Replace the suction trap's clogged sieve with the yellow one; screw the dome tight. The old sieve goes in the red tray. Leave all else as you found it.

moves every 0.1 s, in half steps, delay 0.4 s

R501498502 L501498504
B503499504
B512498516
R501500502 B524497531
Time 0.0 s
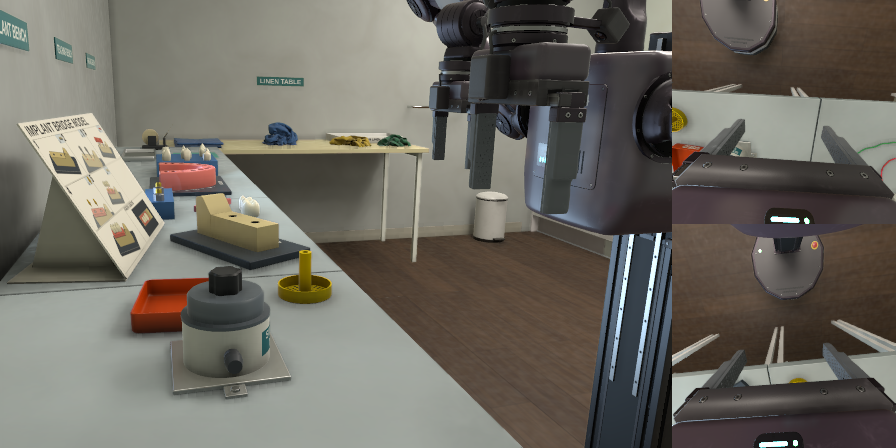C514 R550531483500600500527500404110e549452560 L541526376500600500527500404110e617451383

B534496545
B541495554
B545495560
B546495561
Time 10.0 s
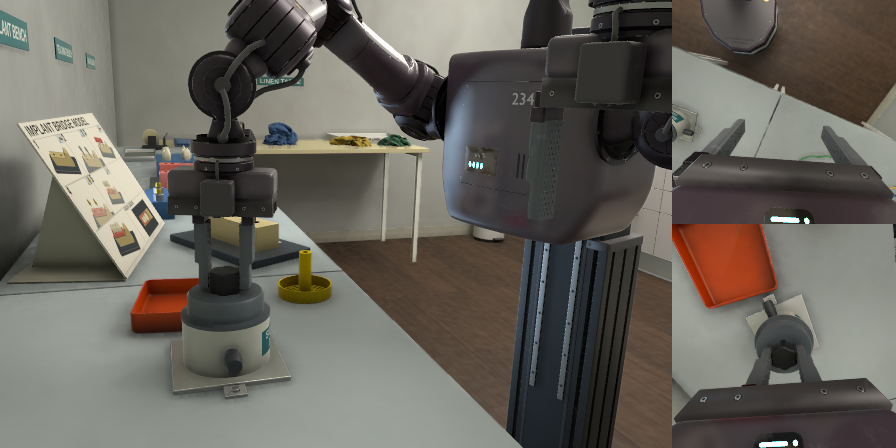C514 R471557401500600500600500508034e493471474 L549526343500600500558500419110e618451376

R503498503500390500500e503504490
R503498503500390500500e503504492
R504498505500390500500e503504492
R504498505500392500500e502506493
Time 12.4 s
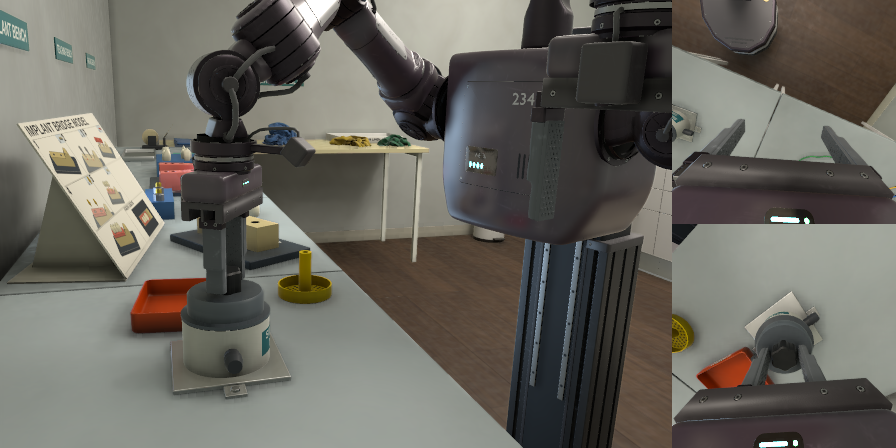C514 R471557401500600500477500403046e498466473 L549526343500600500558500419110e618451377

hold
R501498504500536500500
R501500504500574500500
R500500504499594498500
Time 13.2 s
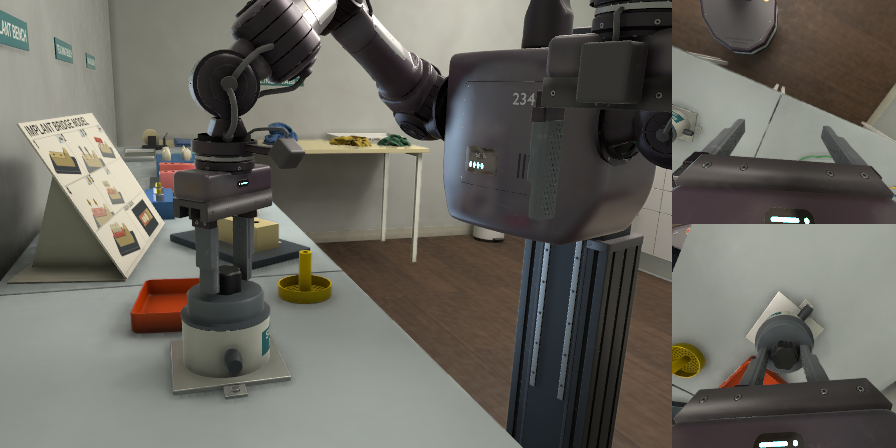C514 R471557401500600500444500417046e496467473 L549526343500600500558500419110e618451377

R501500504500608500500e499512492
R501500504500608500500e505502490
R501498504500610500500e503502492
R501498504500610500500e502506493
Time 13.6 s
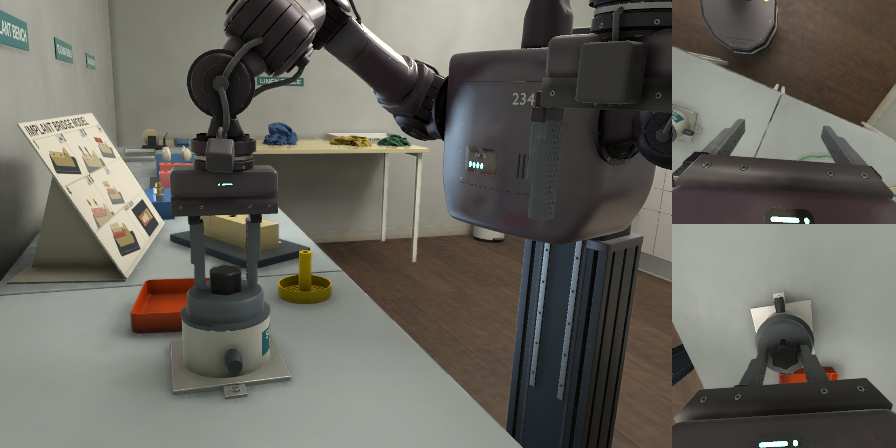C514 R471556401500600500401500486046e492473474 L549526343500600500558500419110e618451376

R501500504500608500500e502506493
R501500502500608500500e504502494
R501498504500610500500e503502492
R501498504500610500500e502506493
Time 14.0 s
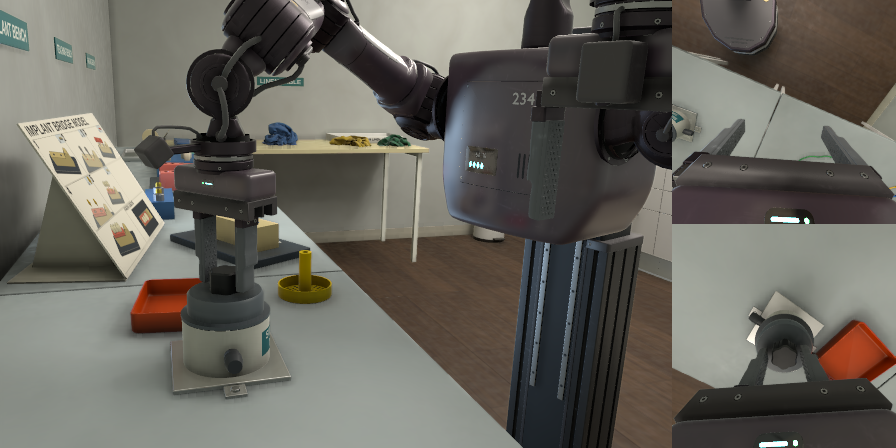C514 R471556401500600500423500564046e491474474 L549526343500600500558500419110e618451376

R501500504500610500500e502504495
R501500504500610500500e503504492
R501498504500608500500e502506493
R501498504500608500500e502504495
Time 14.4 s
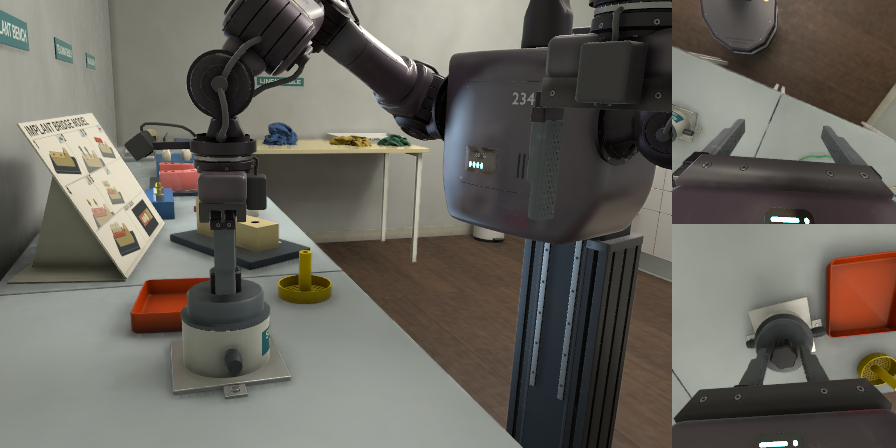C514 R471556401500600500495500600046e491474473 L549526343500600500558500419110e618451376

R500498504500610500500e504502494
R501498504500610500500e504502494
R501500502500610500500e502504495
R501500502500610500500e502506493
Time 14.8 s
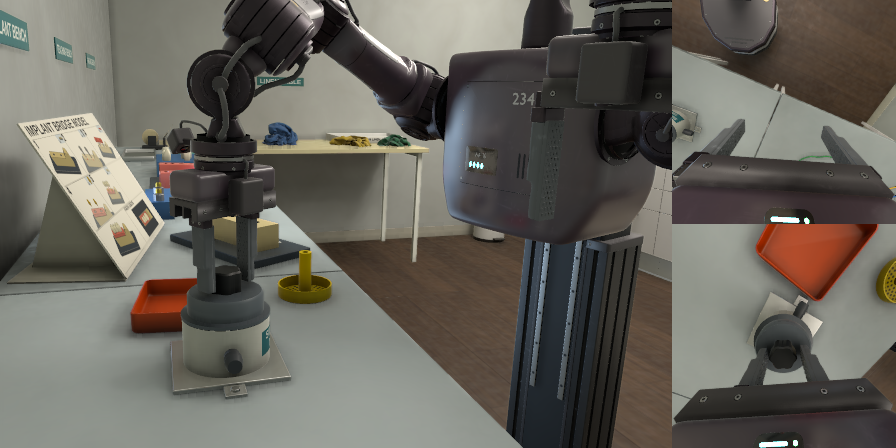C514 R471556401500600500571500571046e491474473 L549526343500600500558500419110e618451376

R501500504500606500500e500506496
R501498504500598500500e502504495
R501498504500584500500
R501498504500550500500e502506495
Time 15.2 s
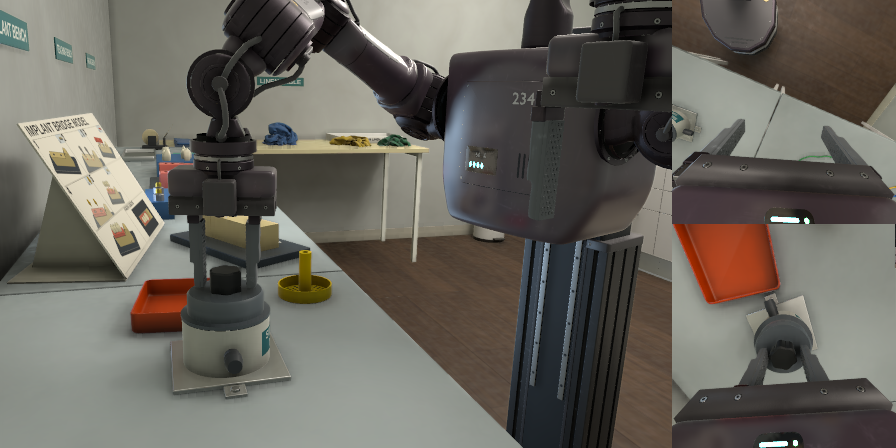C514 R471557400500600500600500495046e491474473 L549525343500600500558500419110e618451376

hold
R501498504498502501500
R501500504498500501460
R501500504500500500460
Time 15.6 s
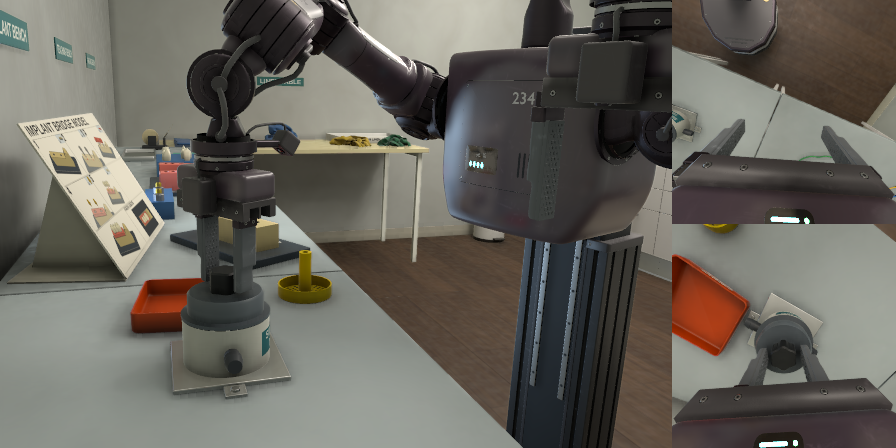C514 R471557401500600500575500433046e491475473 L549526343500600500558500419110e618451376

R501498504500500500460
hold
hold
hold
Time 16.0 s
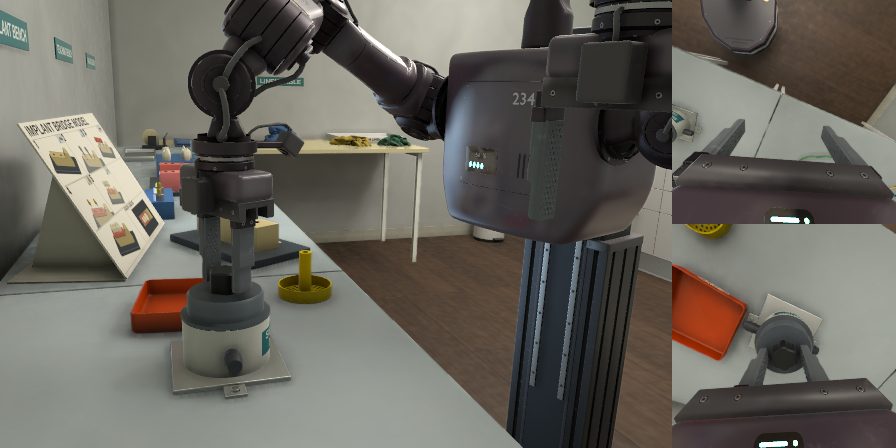C514 R471557401500600500572500431046e491474474 L549525343500600500558500419110e618451376

hold
R501500502499500498460
R501500502499500498490
R501500502500500500490
R501500502500500500490
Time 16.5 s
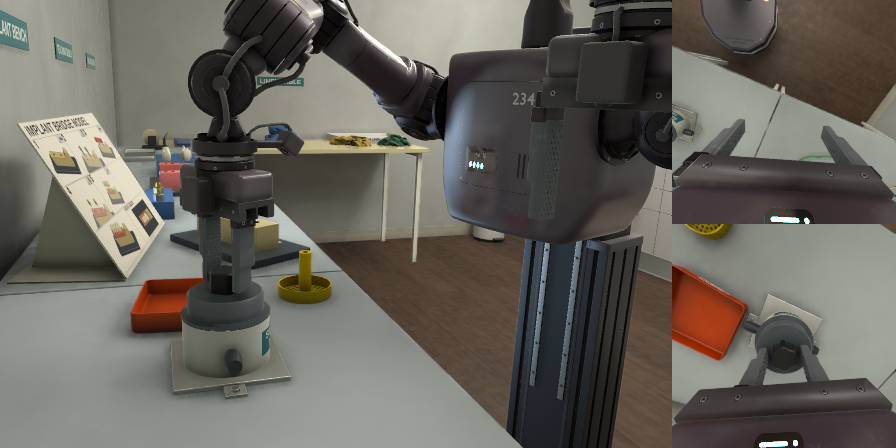C514 R471556401500600500572500431041e491474474 L549526343500600500558500419110e618451376

hold
hold
hold
hold
R501500502500464500500
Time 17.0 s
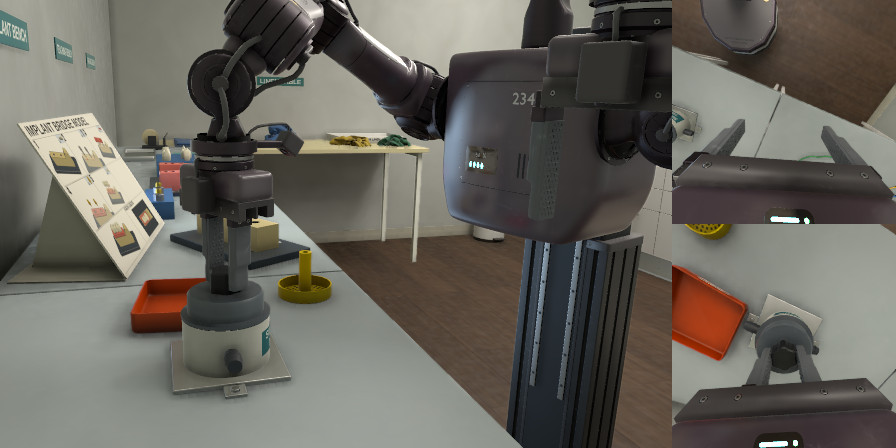C514 R471556401500600500572500431034e491475473 L549525343500600500558500419110e618451376

R501500502500426500500
R501500502500404500500
R501500502500394500500e521478494
R501500502500390500500
R503500501500390500500e508496493
R503500501500390500500e502504493
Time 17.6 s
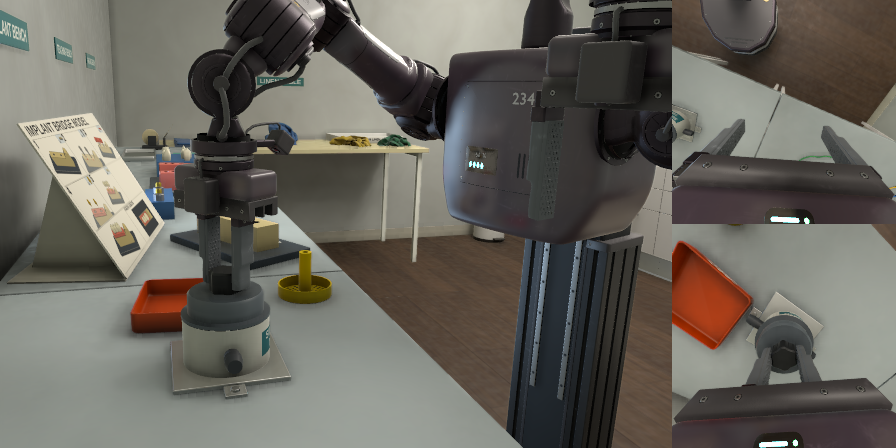C514 R471556401500600500588500453034e492473473 L549525343500600500558500419110e618451376

R503500503500390500500e502504493
R503500503500390500500e503504492
R505500502500390500500e503504492
R505500502500390500500e502506493
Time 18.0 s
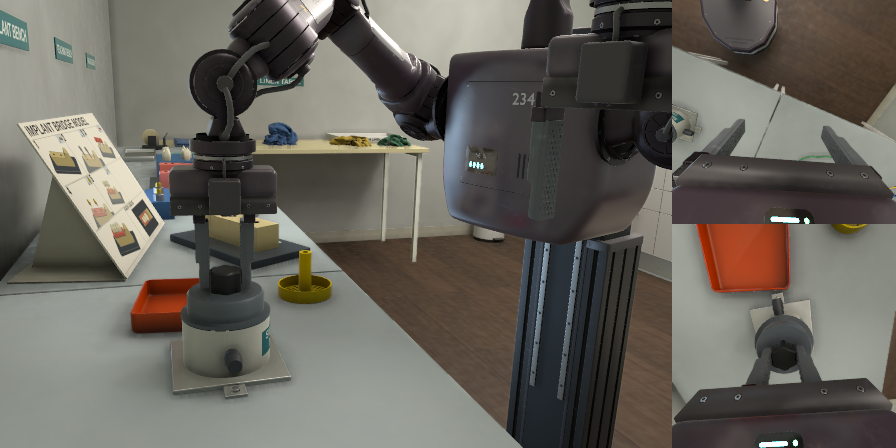C514 R470556401500600500595500532034e494469474 L549525343500600500558500419110e618451376

R505500502500390500500e502504493
R506500504500392500500e502504493
R506500504500392500500e500506496
R506500504500390500500e502504495
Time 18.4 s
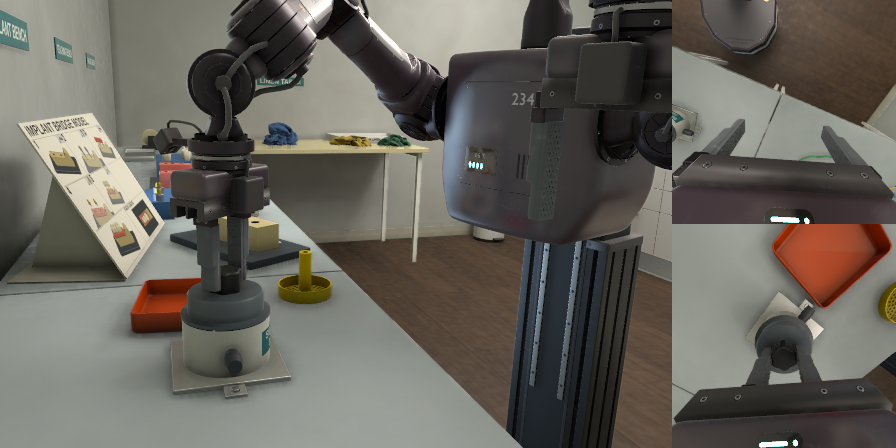C514 R470556401500600500540500592034e495469474 L549526343500600500558500419110e618451376

R504500505500390500500e500504496
R504500505500390500500e500506496
R505500507498390501500e501502497
R505500507498390501500e499504496
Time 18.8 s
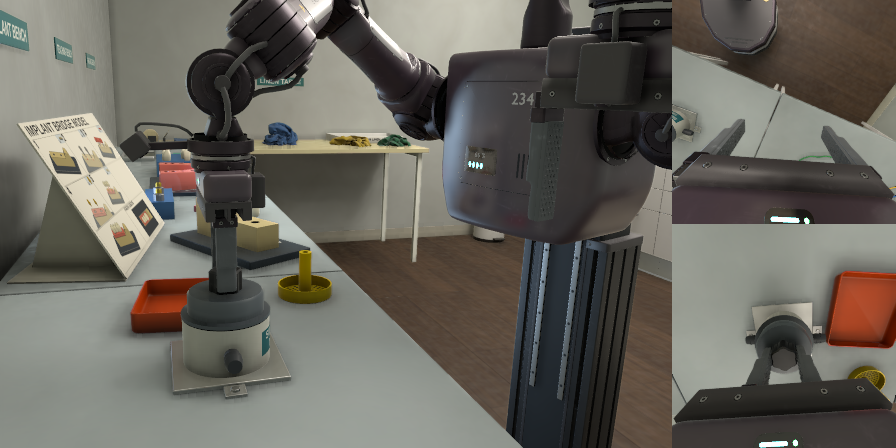C514 R470556400500600500459500591034e495469473 L549526343500600500558500419110e619451376

R505500507498390501500e497506497
R503500507498392501500e500502496
R503500507498392501500e499504496
R502500506498392501500e497506497
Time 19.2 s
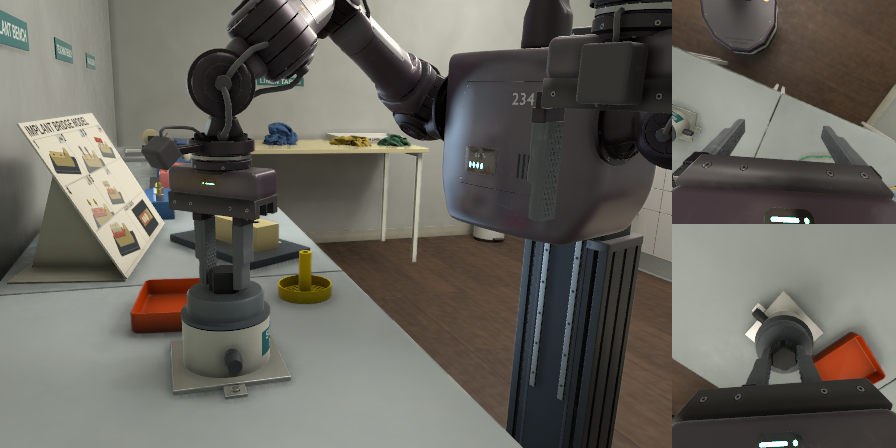C514 R470556400500600500405500531034e496468473 L549526343500600500558500419110e619451377

R502500506498392501500e500502496
R500500506498400501500
R500500506500416500512
R500500506500452500500
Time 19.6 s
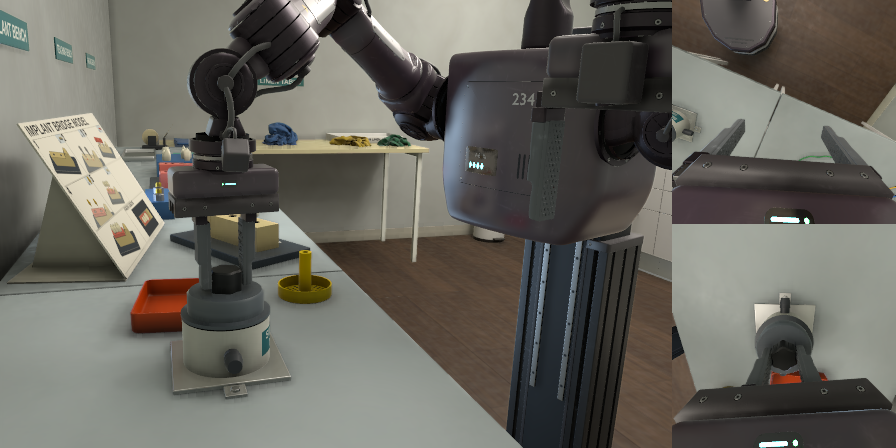C514 R471556400500600500413500450034e496468473 L550526343500600500558500419110e619451377

R500500506498484501500
hold
hold
R501498502
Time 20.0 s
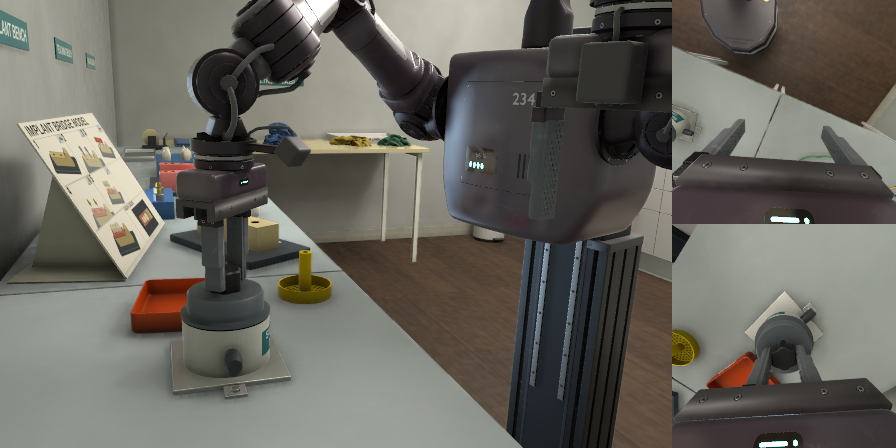C514 R471556400500600500470500405034e498466473 L550526343500600500558500419110e618451377

hold
hold
hold
hold
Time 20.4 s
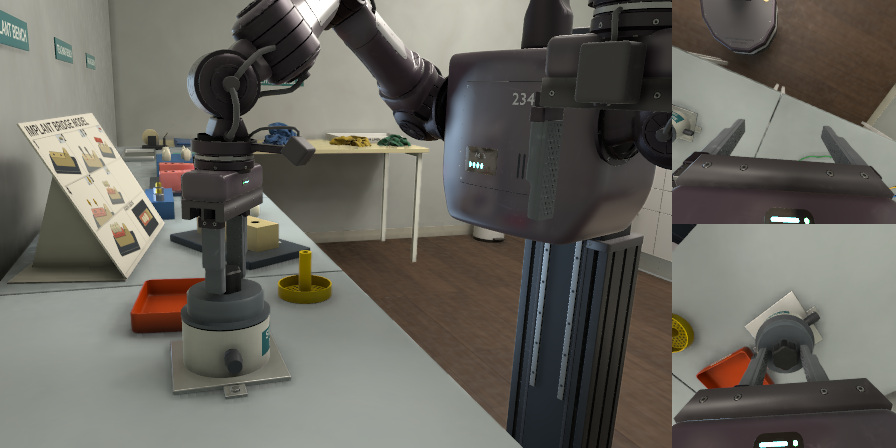C514 R471556401500600500477500403046e498466474 L549525343500600500558500419110e618451377

R501498504499536498500
R501498504499574498500
R501498502500594500500
R501500502500604500500
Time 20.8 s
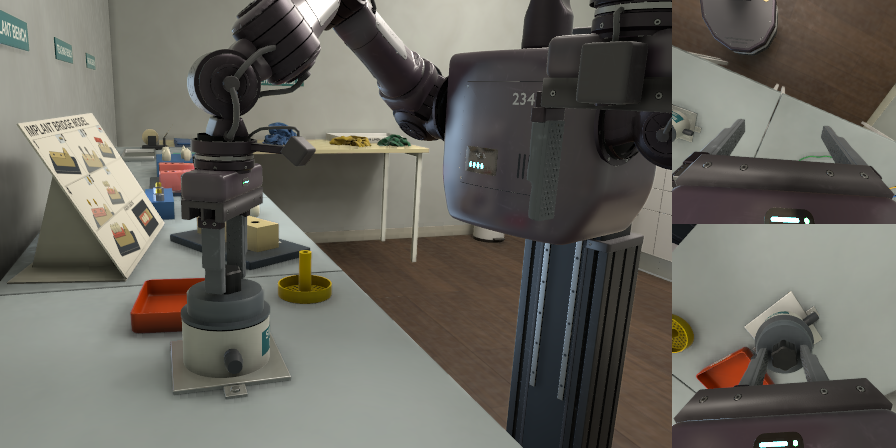C514 R471556401500600500477500403046e498466474 L549526343500600500558500419110e618451377

R501498504500608500500
R501500504500610500500
R500500504500610500500
R500498504500608500500e497514493
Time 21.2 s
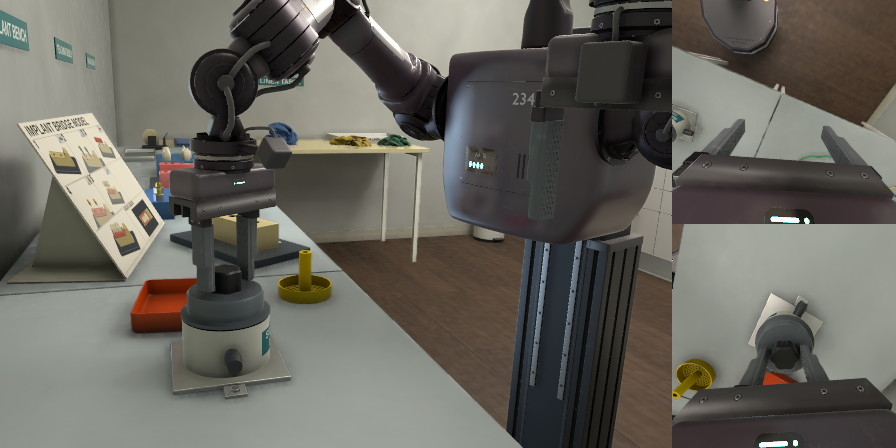C514 R471556400500600500428500430046e495469474 L549526343500600500558500419110e618451376

R501498504500608500500e503504492
R503498503500608500500e503502492
R501500504500610500500e502504493
R501500504500610500500e504502494
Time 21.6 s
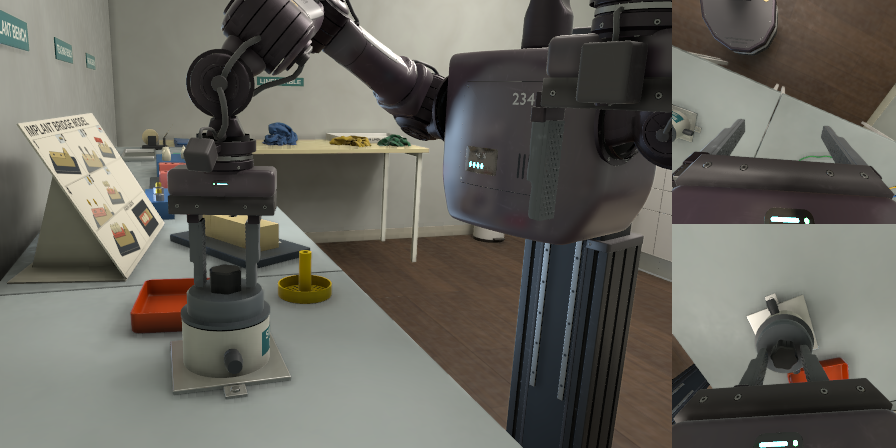C514 R471556401500600500400500507046e491474474 L549526343500600500558500419110e618451376

R501500504500610500500e504504494
R501498504500610500500e502504493
R501498502500608500500e502504495
R501498504500608500500e502504495
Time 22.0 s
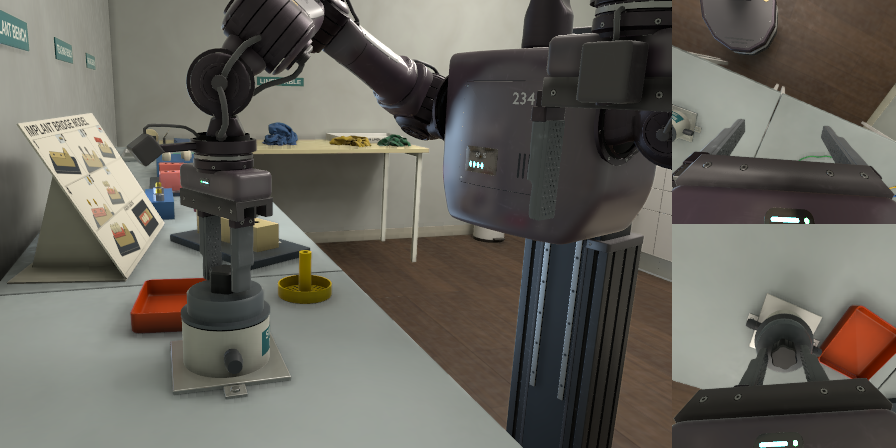C514 R471556401500600500438500578046e491474473 L550526343500600500558500419110e618451376

R501500504500610500500e502506493
R500498504500610500500e502504495
R501500504500610500500e504502494
R501500504500610500500e504502494
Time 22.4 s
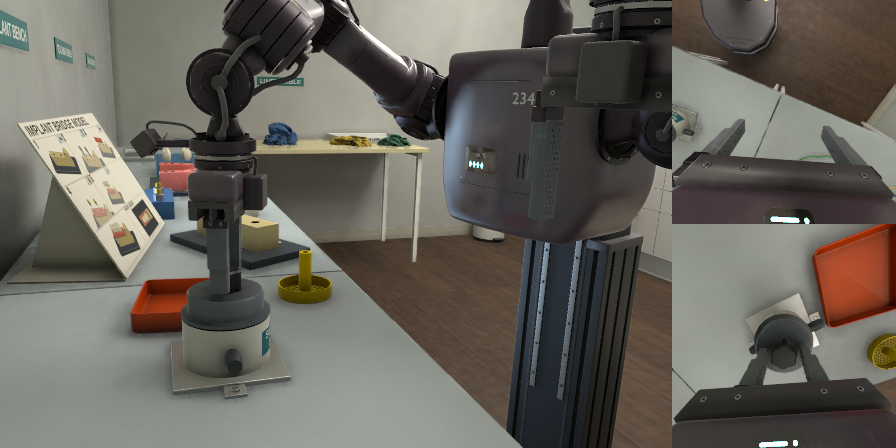C514 R471556401500600500516500599046e491474473 L549526343500600500558500419110e618451376

R501498504500608500500e502504493
R501498504500608500500e502506493
R501500504500610500500e502506493
R501500504500608500500e502504495
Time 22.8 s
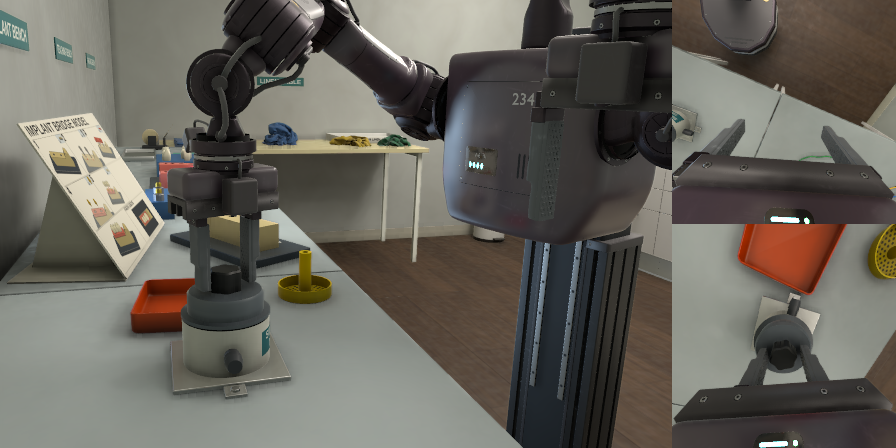C514 R471556401500600500584500554046e491474473 L549526343500600500558500419110e618451376

R501498502500600500500e502504495
R501498502500584500500e504504494
R501500504500550500500
hold
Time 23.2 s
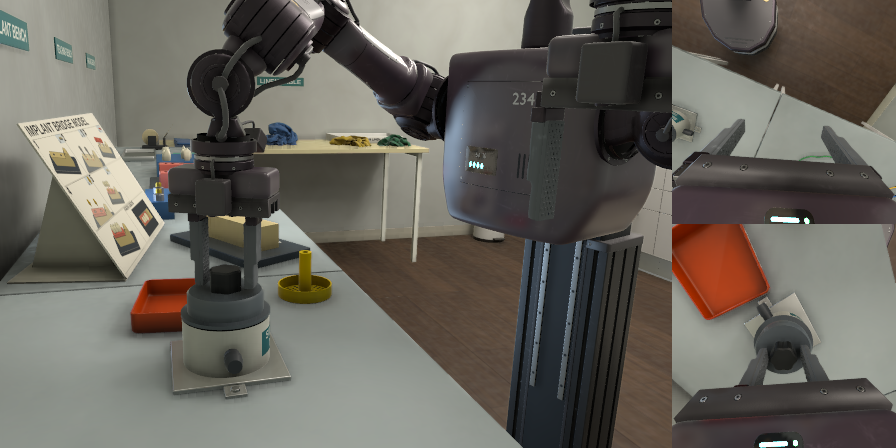C514 R471556401500600500597500475046e491474473 L549526343500600500558500419110e618451376

hold
R501498504498500501460
R501498504498500501460
R501498504499500498460
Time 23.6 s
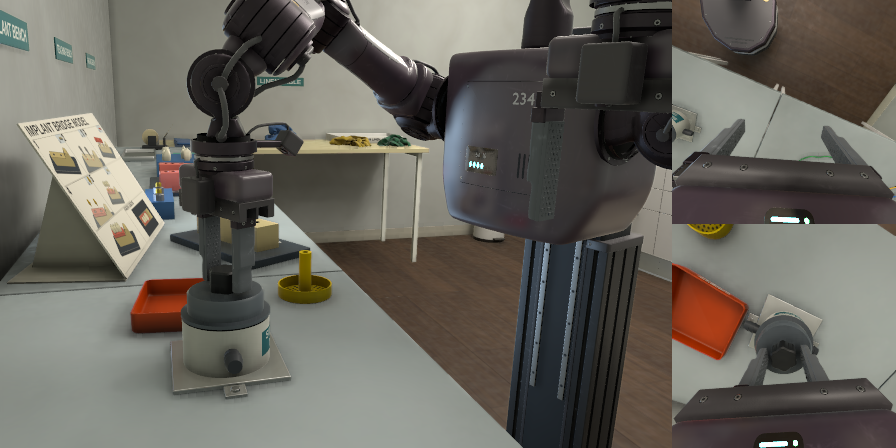C514 R471556401500600500572500431046e491474473 L549526343500600500558500419110e618451376

hold
R501500502500500500460
R501500502500498500490
R501500502500498500490
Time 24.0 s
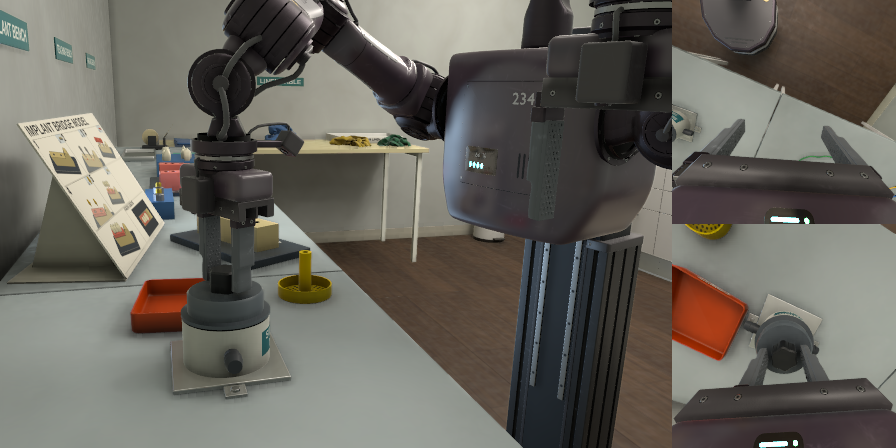C514 R471556401500600500572500431046e491474474 L549526343500600500558500419110e618451376

R501500502500500500490
hold
hold
hold
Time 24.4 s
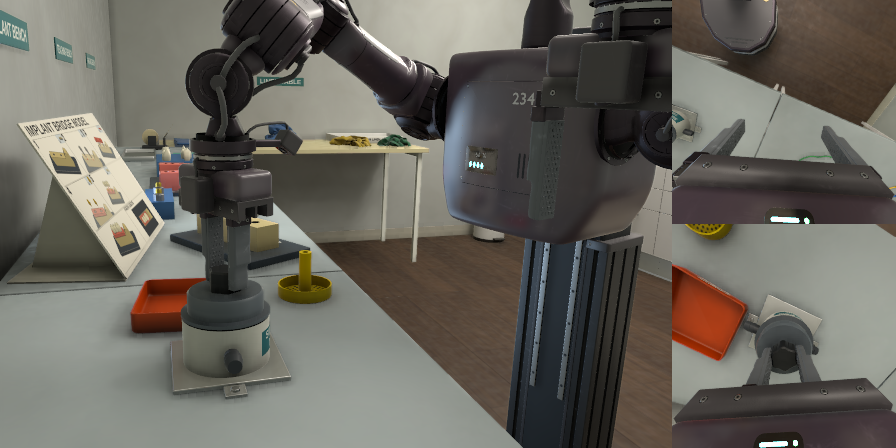C514 R471556401500600500573500431033e491474473 L549525343500600500558500419110e618451376

hold
R501500502500464500500
R501500502500426500500
R501500502500406500500e519480495
R501500502498396501500
R501500502498390501500
R503500501498390501500e507496495
R503500501498390501500e499506496
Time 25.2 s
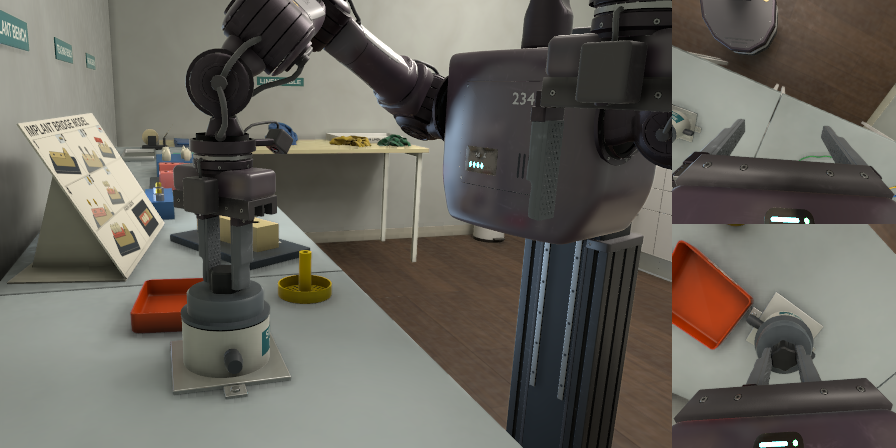C514 R471556401500600500588500453033e492473473 L549525343500600500558500419110e618451376

R503500501498390501500e497508497
R503500503498390501500e499504496
R505500502498390501500e499502498
R505500502498390501500e501502497
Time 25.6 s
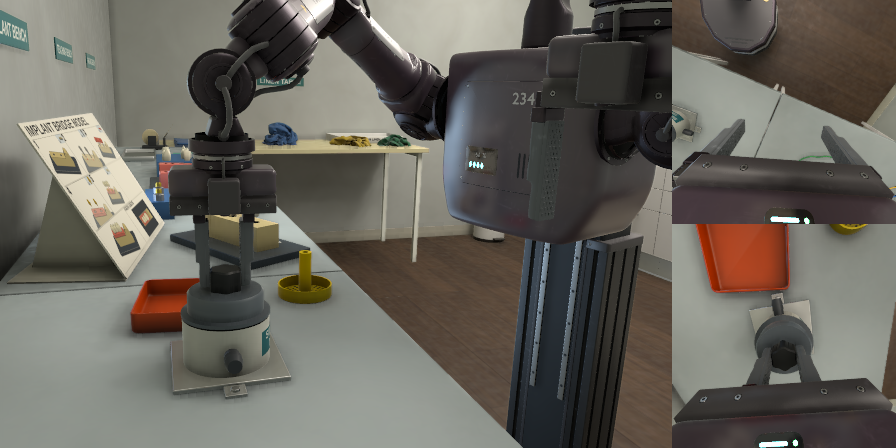C514 R470556401500600500595500532033e495469473 L549526343500600500558500419110e618451376

R505500502498392501500e499504498
R506500504498392501500e495506498
R506500504499390498500e495508498
R506500504499390498500e499504496
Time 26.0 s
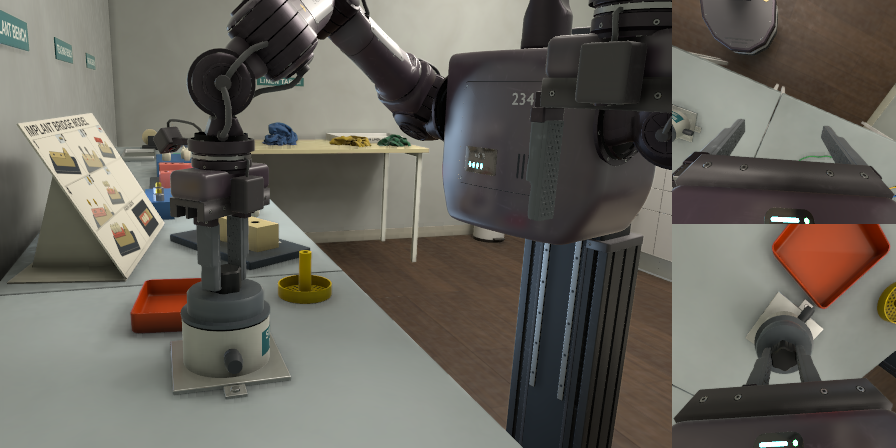C514 R470556401500600500540500592033e495469473 L549526343500600500558500419110e618451376

R504500505499390498500e499504498
R504500505499390498500e501502497
R505500507499392498500e501504497
R505500507499392498500e499506496
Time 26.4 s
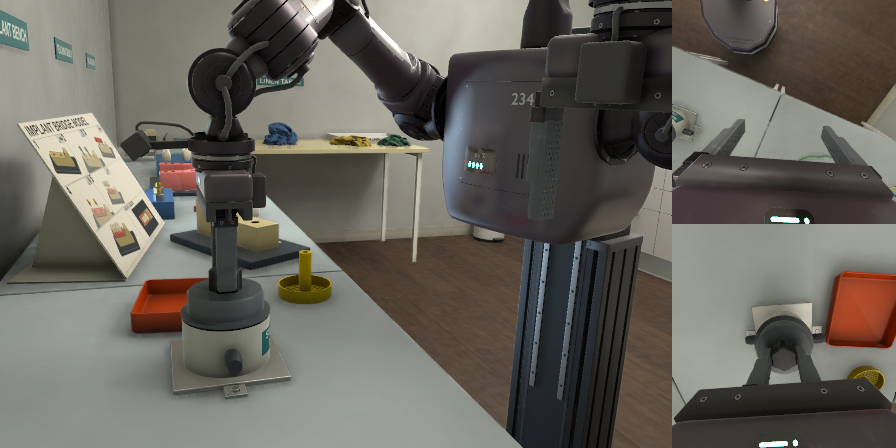C514 R470556400500600500459500591033e495469473 L549526343500600500558500419110e619451376

R505500507500392500500e499506496
R503500507500392500500e500504496
R503500507500390500500e500506494
R502500506500390500500e500504494
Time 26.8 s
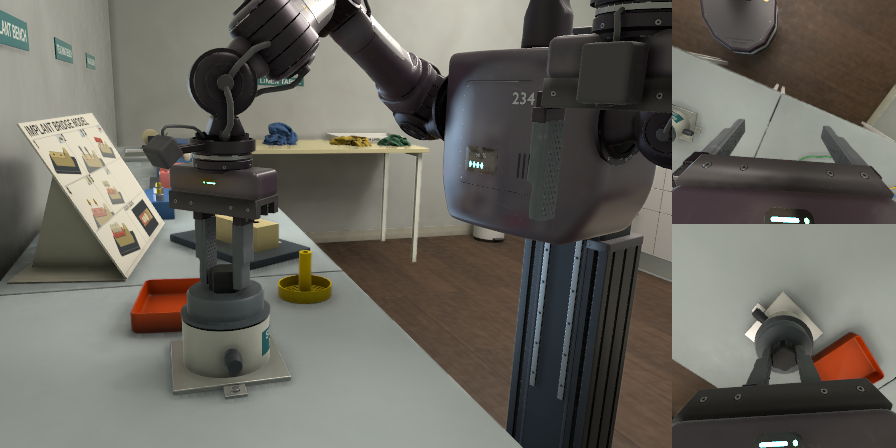C514 R470556400499600500405500531033e496468473 L549526343500600500558500419110e619451376

R502500506500394500500e502504493
R500500506500402500500e503502492
R500500506500416500513
R500500506500450500500
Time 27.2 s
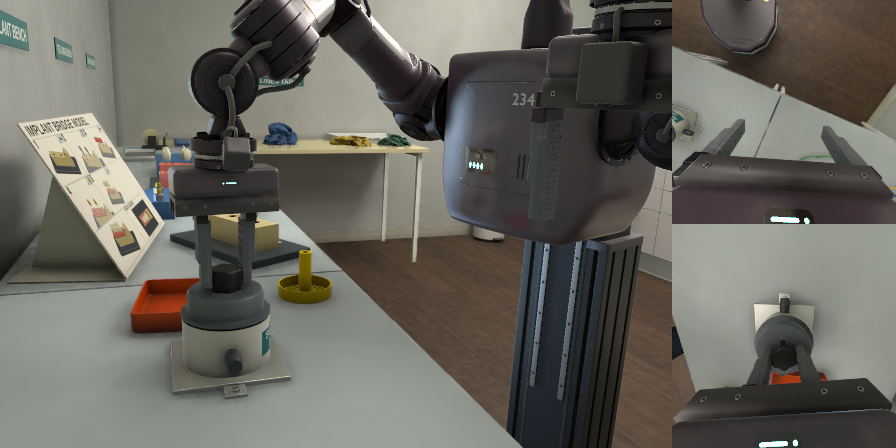C514 R471556400500600500413499450033e495468474 L549526343500600500558500419110e618451377

hold
hold
hold
hold
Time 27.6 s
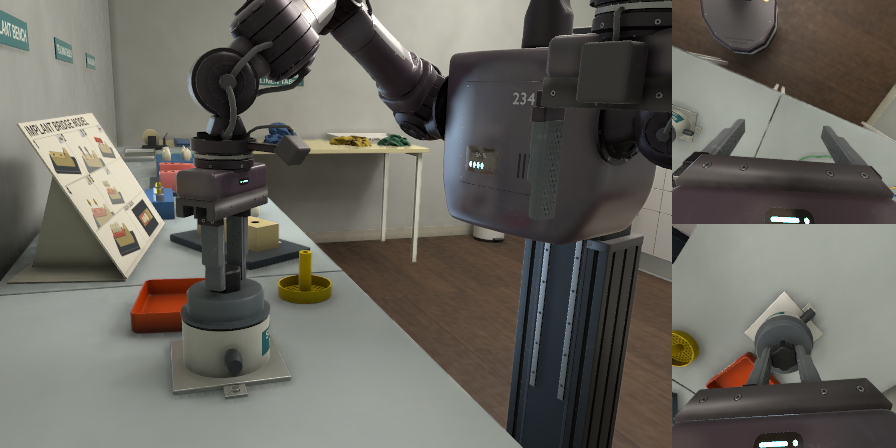C514 R471556400500600499463499407033e496467474 L549526343500600500558500419110e618451376

hold
hold
hold
R501498502500536500500
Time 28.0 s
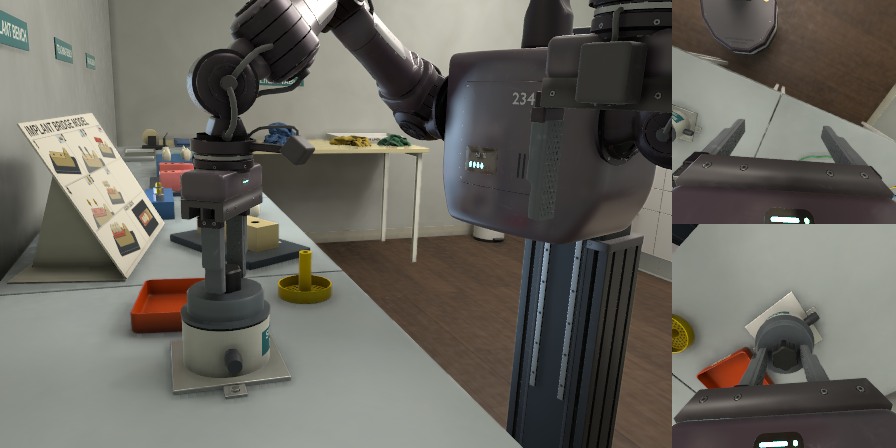C514 R471556401500600500477500403046e497466474 L549526343500600500558500419110e618451376

R501498502500574500500
R501500504500594500500
R501498504500604500500
R501498504500608500500
R501498504500608500500
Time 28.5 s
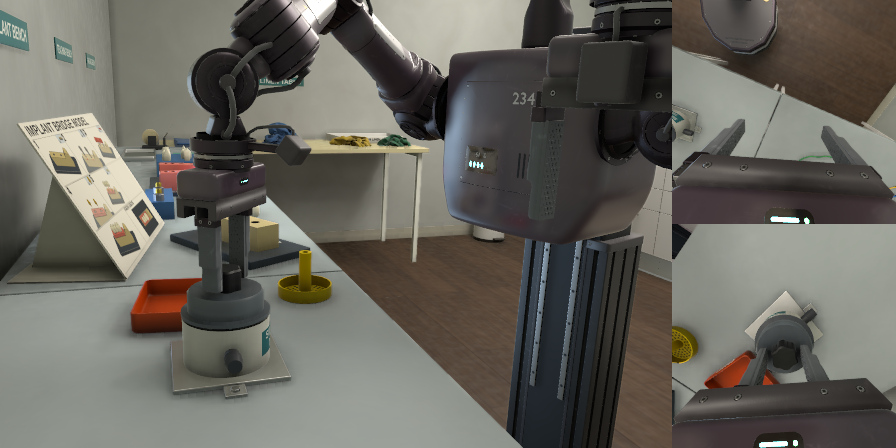C514 R471556400500600500459500409046e496467474 L549526343500600500558500419110e618451376

R501500504500608500500e493520494
R501500504500610500500e500508494
R501498504500610500500e504500494
R501498504500608500500e504500494
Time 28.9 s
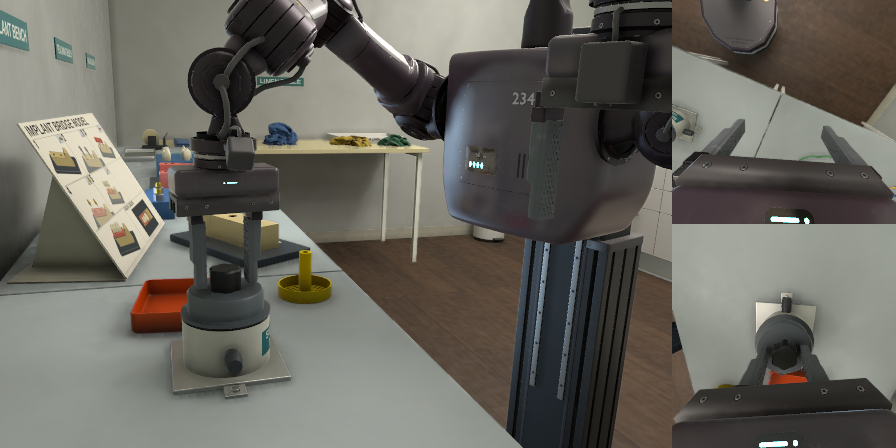C514 R471556401500600500406500465046e492472473 L549526343500600500558500419110e618451376

R501500504500608500500e502506495
R501500502500610500500e500510496
R499500503500610500500e502504495
R501498504500610500500e502502495
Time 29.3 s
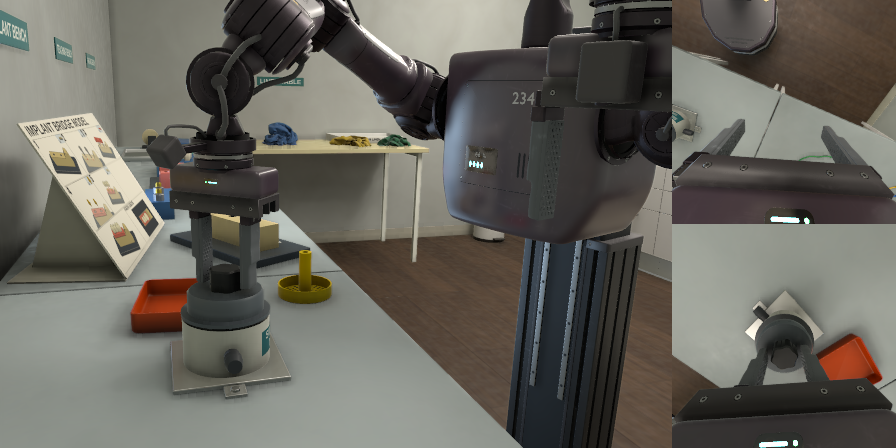C514 R471556401500600500411500546046e491474473 L549525343500600500558500419110e618451376

R501498504500610500500e504502494
R501498504500608500500e504504494
R501498504500608500500e502504495
R501498504500610500500e502504495
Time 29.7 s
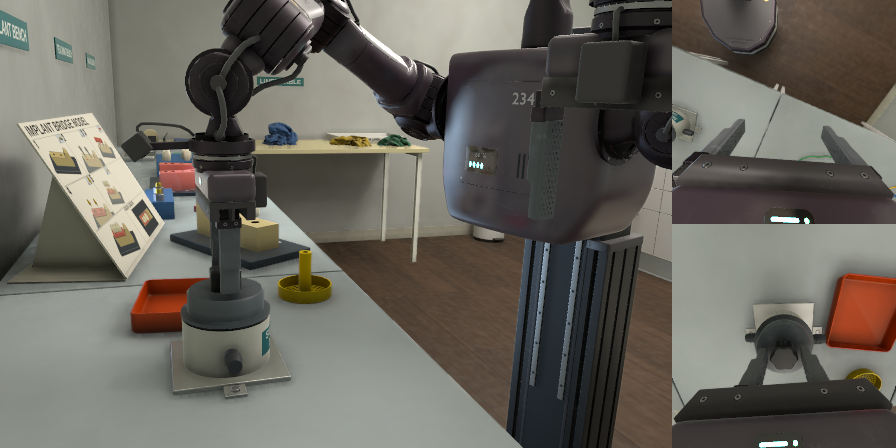C514 R471556400500600500475500597046e491474473 L549525343500600500558500419110e618451376

R501500504500610500500e502504493
R501500504500610500500e502506493
R501500504500610500500e502504493
R501500504500610500500e502504495
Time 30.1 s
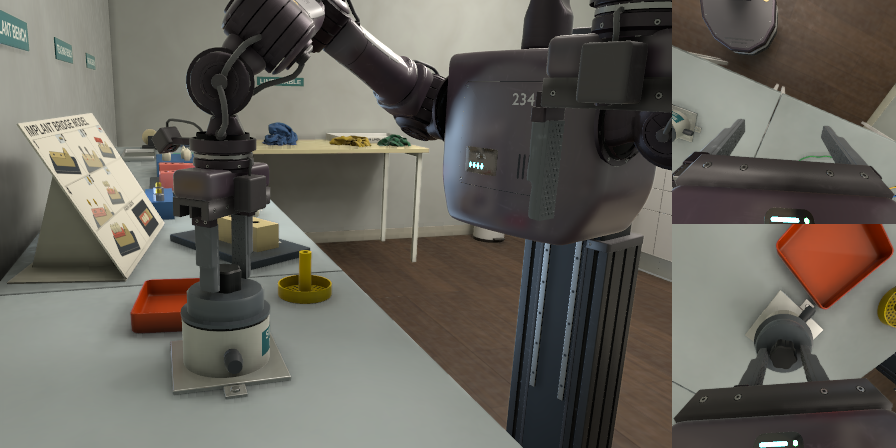C514 R471556401500600500554500584046e491474473 L549525343500600500558500419110e618451377

R501498504500608500500e504502494
R501498504500606500500e504504494
R501498504500600500500e502506493
R501500504500584500500
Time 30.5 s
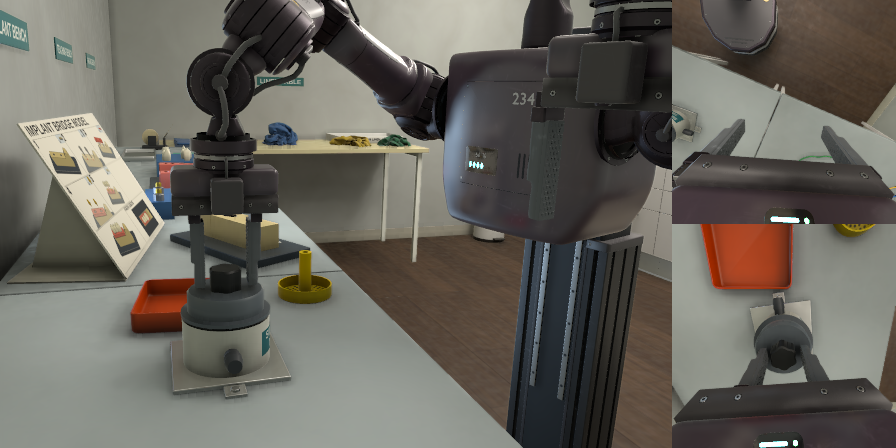C514 R471556401500600500599500516046e491474473 L549525343500600500558500419110e618451376

R499500503500550500500e500506496
hold
hold
R503498503500500500460
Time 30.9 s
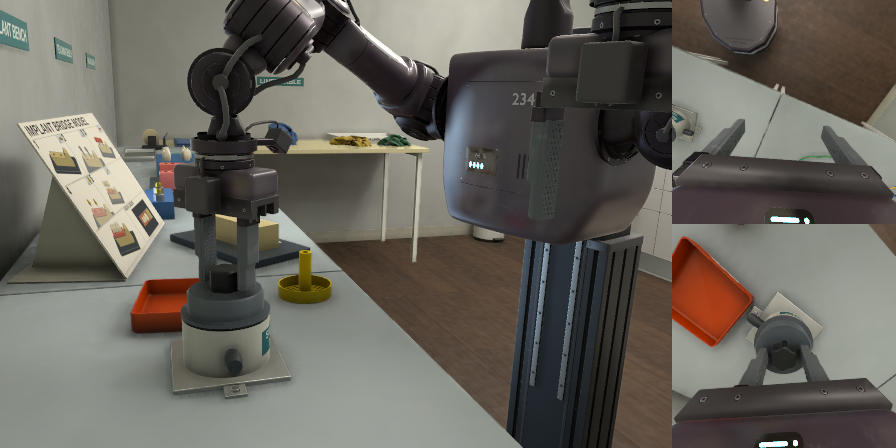C514 R471556401500600500582500442046e491474473 L549525343500600500558500419110e618451377

R501498504500500500460
R501498504498500501460
hold
R501498504499500498461
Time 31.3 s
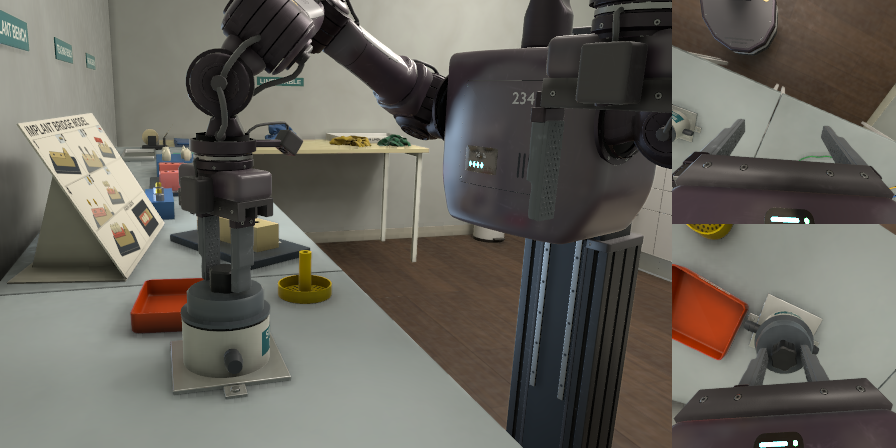C514 R471556401500600500573500431046e491474473 L549526343500600500558500419110e618451376

hold
hold
hold
hold
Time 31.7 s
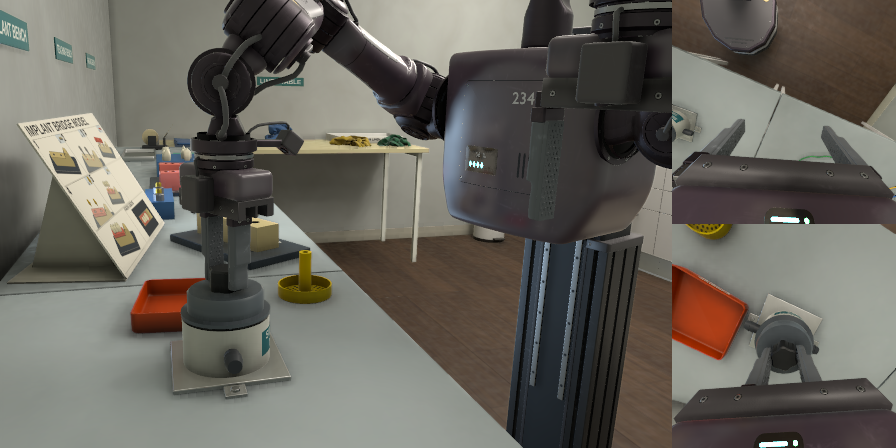C514 R471556401500600500572500431034e491474474 L549526343500600500558500419110e618451376

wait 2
R501498504499464498500
R501498504500426500500
R501498504500406500500
R501498504500396500500e523478493
R501498504500392500500
R503498503500390500500e510496492
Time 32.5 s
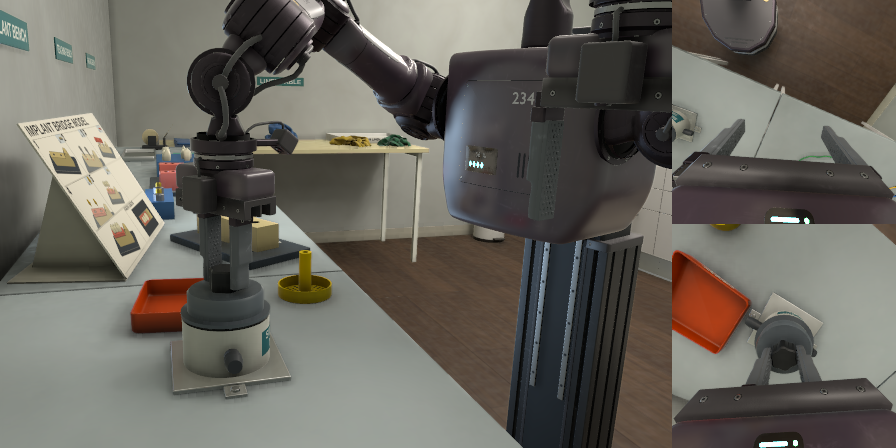C514 R471556401500600500584500446034e491474473 L549526343500600500558500419110e618451376

R503498503500390500500e502504493
R503498503500392500500e503502492
R503496503500392500500e501506491
R503496503500390500500e501506491
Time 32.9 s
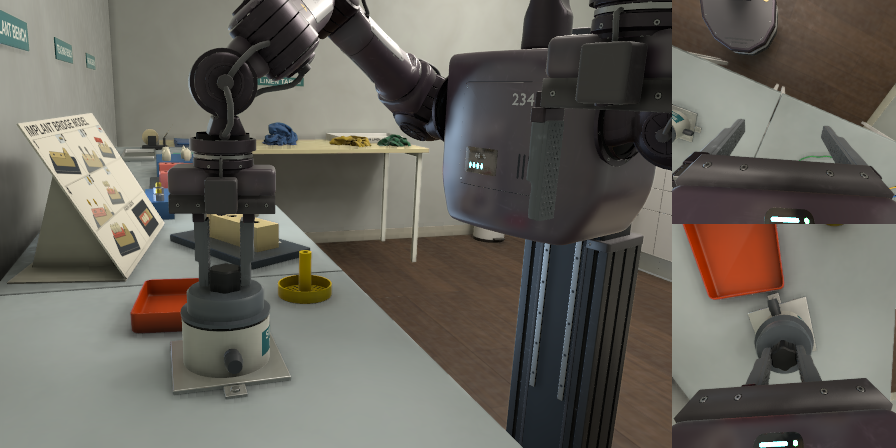C514 R471556401500600500598500522034e495469474 L549526343500600500558500419110e618451377

R503496503500390500500e503504492
R503496503500392500500e503504492
R504496505500392500500e503504492
R504496505500390500500e502504493
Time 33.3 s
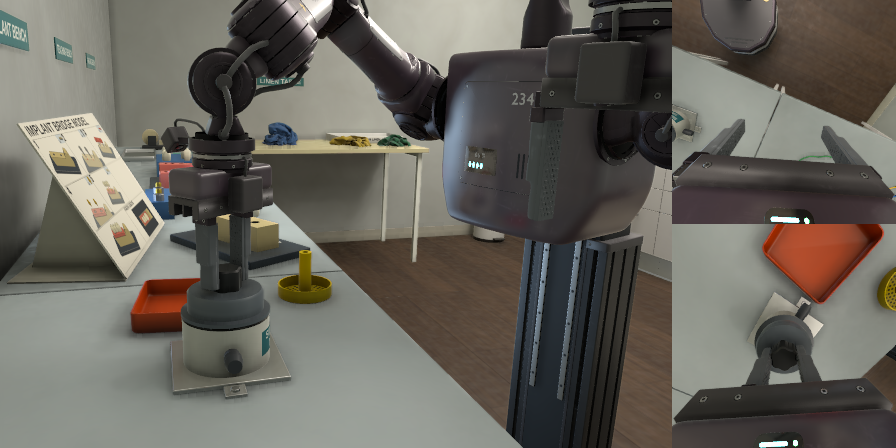C514 R470556401500600500558500581034e495469474 L549526343500600500558500419110e618451376

R504496505500390500500e502506493
R504496505500392500500e504502494
R504496505500392500500e504502494
R504494505500390500500e502504495
